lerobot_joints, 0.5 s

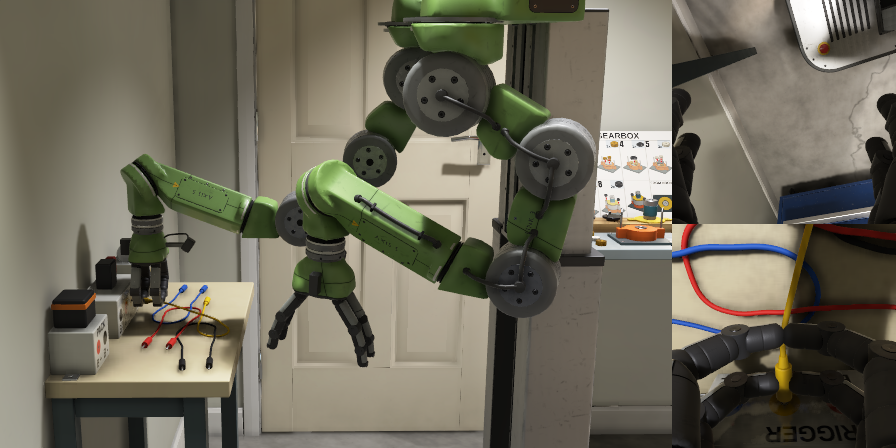R joints 4 28 8 74 124 143 31, 582 -233 31, -1 0 -100, 2 100 0, 0, tips 18 -6 131, 18 7 131, -18 10 129, -18 -11 129. L joints -21 -60 60 117 125 147 122, 256 113 76, 4 -9 -100, -93 35 -7, 126, tips 18 74 147, 18 -74 147, -18 -74 147, -18 74 147. Torso joints 669. Base. Camera 281 1348 550, -4 -97 -22, -100 4 1
{"right_j1.pos": 4.1, "right_j2.pos": 27.8, "right_j3.pos": 8.0, "right_j4.pos": 74.3, "right_j5.pos": 123.8, "right_j6.pos": 143.2, "right_j7.pos": 30.6, "right_grip.pos": 0, "right_thumb_x.pos": 18.5, "right_thumb_y.pos": -6.3, "right_thumb_z.pos": 131.1, "right_index_x.pos": 18.4, "right_index_y.pos": 6.7, "right_index_z.pos": 131.2, "right_middle_x.pos": -18.4, "right_middle_y.pos": 10.0, "right_middle_z.pos": 129.3, "right_ring_x.pos": -18.4, "right_ring_y.pos": -10.8, "right_ring_z.pos": 129.4, "left_j1.pos": -20.6, "left_j2.pos": -60.4, "left_j3.pos": 59.6, "left_j4.pos": 117.2, "left_j5.pos": 124.6, "left_j6.pos": 147.5, "left_j7.pos": 121.9, "left_grip.pos": 100, "left_thumb_x.pos": 18.4, "left_thumb_y.pos": 74.0, "left_thumb_z.pos": 146.6, "left_index_x.pos": 18.4, "left_index_y.pos": -74.1, "left_index_z.pos": 146.5, "left_middle_x.pos": -18.4, "left_middle_y.pos": -74.1, "left_middle_z.pos": 146.5, "left_ring_x.pos": -18.4, "left_ring_y.pos": 74.1, "left_ring_z.pos": 146.5, "t1.pos": 668.8, "forward.pos": 0.0, "left.pos": 0.0, "turn_left.pos": 0.0}

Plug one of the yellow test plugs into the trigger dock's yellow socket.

{"right_j1.pos": 3.9, "right_j2.pos": 33.0, "right_j3.pos": 5.2, "right_j4.pos": 69.5, "right_j5.pos": 127.6, "right_j6.pos": 138.0, "right_j7.pos": 34.5, "right_grip.pos": 0, "right_thumb_x.pos": 18.4, "right_thumb_y.pos": 16.9, "right_thumb_z.pos": 109.6, "right_index_x.pos": 18.4, "right_index_y.pos": -26.5, "right_index_z.pos": 97.8, "right_middle_x.pos": -18.4, "right_middle_y.pos": -20.9, "right_middle_z.pos": 101.9, "right_ring_x.pos": -18.4, "right_ring_y.pos": 20.7, "right_ring_z.pos": 101.8, "left_j1.pos": -20.3, "left_j2.pos": -60.1, "left_j3.pos": 60.1, "left_j4.pos": 116.4, "left_j5.pos": 124.5, "left_j6.pos": 147.7, "left_j7.pos": 121.5, "left_grip.pos": 100, "left_thumb_x.pos": 18.4, "left_thumb_y.pos": 74.0, "left_thumb_z.pos": 146.6, "left_index_x.pos": 18.4, "left_index_y.pos": -74.1, "left_index_z.pos": 146.5, "left_middle_x.pos": -18.4, "left_middle_y.pos": -74.1, "left_middle_z.pos": 146.5, "left_ring_x.pos": -18.4, "left_ring_y.pos": 74.1, "left_ring_z.pos": 146.5, "t1.pos": 668.7, "forward.pos": -0.3, "left.pos": 0.0, "turn_left.pos": 0.0}
